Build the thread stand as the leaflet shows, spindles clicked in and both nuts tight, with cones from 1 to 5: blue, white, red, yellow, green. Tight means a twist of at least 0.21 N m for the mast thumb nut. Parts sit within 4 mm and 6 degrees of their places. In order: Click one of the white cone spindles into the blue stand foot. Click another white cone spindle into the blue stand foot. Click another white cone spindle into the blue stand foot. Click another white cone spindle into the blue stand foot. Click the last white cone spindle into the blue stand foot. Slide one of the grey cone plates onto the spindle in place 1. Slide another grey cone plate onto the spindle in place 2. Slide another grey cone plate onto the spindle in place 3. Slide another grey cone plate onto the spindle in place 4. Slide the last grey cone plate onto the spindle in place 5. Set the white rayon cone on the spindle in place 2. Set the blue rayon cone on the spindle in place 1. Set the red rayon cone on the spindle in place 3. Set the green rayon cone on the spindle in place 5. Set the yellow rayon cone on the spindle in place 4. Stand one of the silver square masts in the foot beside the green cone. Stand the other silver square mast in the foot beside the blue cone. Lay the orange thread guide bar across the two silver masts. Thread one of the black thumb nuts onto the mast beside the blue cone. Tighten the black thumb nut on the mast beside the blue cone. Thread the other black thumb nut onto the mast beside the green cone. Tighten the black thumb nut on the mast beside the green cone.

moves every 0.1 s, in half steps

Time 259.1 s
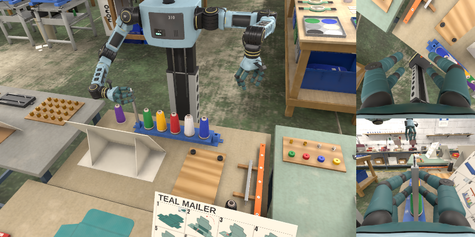C540 R425686521595500470470501405007t518487630i519511630m481511630r481488630e379666611 L568655487500600500407500464048t519532631i519468631m481468631r481532631e599612557

R499532502
R501534504
R501530504
R501522504
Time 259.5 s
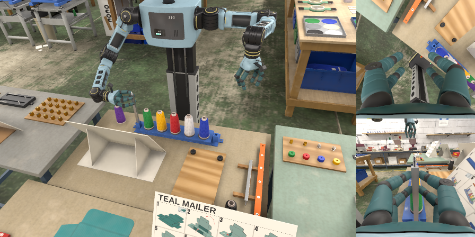C540 R425692521595500470470501405007t518487630i519511630m481511630r481488630e381667610 L568655487500600500407500464048t519532631i519468631m481468631r481532631e599612557

R499514502t500516493i501473484m501471482r501528483
Rt500506498i500490496m500489495r500510496
Rt500499500i500501500m500501500r500499500
Rt500497500i500503500m500503500r500497500
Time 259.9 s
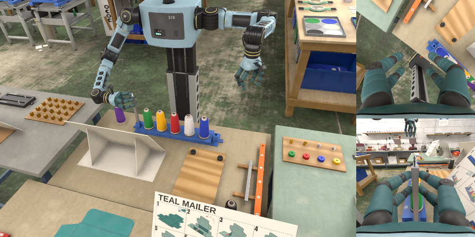C540 R425694521595500470470501405010t518486630i519512631m481512631r481487631e382668609 L568655487500600500407500464048t519532631i519468631m481468631r481532631e599612557

Rt500495500i500505500m500505500r500495500
Rt500492500i500509500m500509500r500492500
hold
Rt500497500
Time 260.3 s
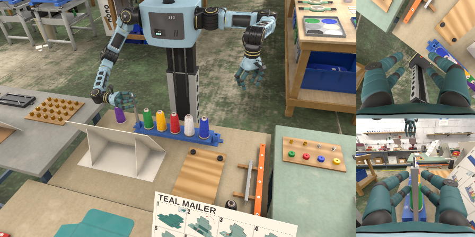C540 R425693521595500470470501405025t518479630i519520631m481520631r481480631e382668609 L568655487500600500407500464048t519532631i519468631m481468631r481532631e599612557

Rm500502500r500498500
hold
Rt500500501
R497500503
R488500505
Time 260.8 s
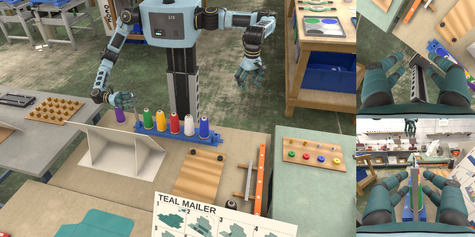C540 R425694521595500470470501405028t518478631i519522631m481522631r481478631e382668609 L568655487500600500407500464048t519532631i519468631m481468631r481532631e599612557

R477498510498500499500
R458492516498500501500e482486505
R444486522498502501500e473480516
R430470529499508504500
